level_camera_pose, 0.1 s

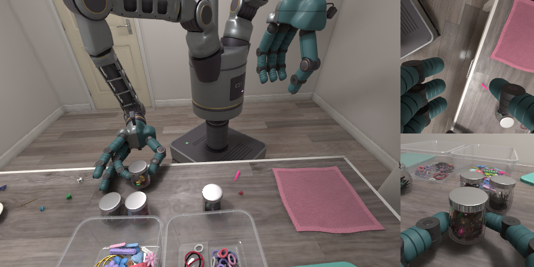R -230 490 472, 27 17 -95, -96 -6 -28, 48, tips 0 -39 231, 37 124 232, 0 37 234, -37 125 232. L 253 233 605, -2 100 0, 30 1 -95, 71, tips 0 51 232, 37 -48 235, 0 -48 234, -37 -48 235. Camera 539, -3 58 81, 100 5 0
R442622368527517405404494472048t500500500i500500500m500500500r500500500 L563558401498600500530501405071t500500500i500500500m500500500r500500500

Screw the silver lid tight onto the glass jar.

R442624368526517405404494472033t500526491m500461485 Li500499500r500499500
